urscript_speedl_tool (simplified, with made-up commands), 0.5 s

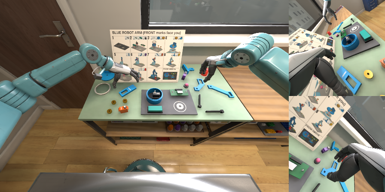R 316 345 389, 0 100 0, 11 0 99, 49, tips 16 14 124, 21 79 126, 4 79 126. L -101 394 379, 4 100 -1, -93 3 -38, 96, tips 15 19 119, 21 -112 120, 4 -113 121. Base. Camera 1275, 0 80 59, 100 0 0

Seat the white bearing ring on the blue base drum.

right: speedl(in_tool([0.000, 0.000, 0.000, 0.00, 0.00, 0.00]), a=5)
right: rq_move(123)
right: set_thumb([0.000, 0.000, 0.000])
right: set_index([0.000, 0.000, 0.000])
right: set_middle([0.000, 0.000, 0.000])
left: speedl(in_tool([-0.140, 0.216, 0.022, 0.01, -0.04, -0.37]), a=5)
left: rq_move(0)
left: set_thumb([0.000, 0.000, 0.000])
left: set_index([0.000, 0.000, 0.000])
left: set_middle([0.000, 0.000, 0.000])
set_base([0.000, 0.000, 0.000])
